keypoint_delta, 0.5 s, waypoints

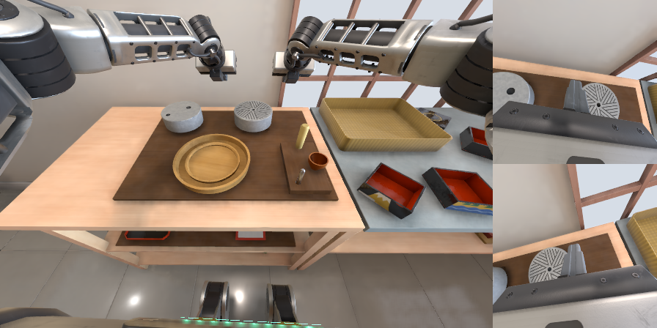R 135 225 593, 2 66 75, 100 1 -4, 0. L -77 226 608, 9 66 74, 99 -3 -9, 0. Base. Camera 424, 0 75 66, 100 0 0

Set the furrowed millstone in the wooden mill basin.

R500580500500500500500500500 L500581500501500500501500500 B500500500
